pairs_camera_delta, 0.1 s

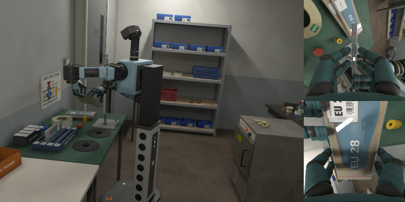R -452 -5 1934, -44 70 -56, 21 69 70, 100, tips 19 -58 131, 19 58 131, -19 58 132, -19 -58 132. L -538 -52 1930, 21 69 69, 44 -70 56, 15, tips 19 15 131, 19 -16 131, -19 -17 131, -19 15 131. Base. Camera 1533, 8 -97 -25

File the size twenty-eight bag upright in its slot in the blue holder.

R: position x=+0 y=+0 z=+0 grip=-15 thumb thumb_x=+0 thumb_y=+6 thumb_z=+1 index index_x=+0 index_y=-8 index_z=+2 middle middle_x=+0 middle_y=-8 middle_z=+2 ring ring_x=+0 ring_y=+7 ring_z=+1 | L: position x=+0 y=+1 z=+0 grip=-8 thumb thumb_x=+0 thumb_y=-5 thumb_z=+0 index index_x=+0 index_y=+4 index_z=+0 middle middle_x=+0 middle_y=+3 middle_z=+0 ring ring_x=+0 ring_y=-5 ring_z=+0 | base forward=+0 left=+0 turn_left=+0.0
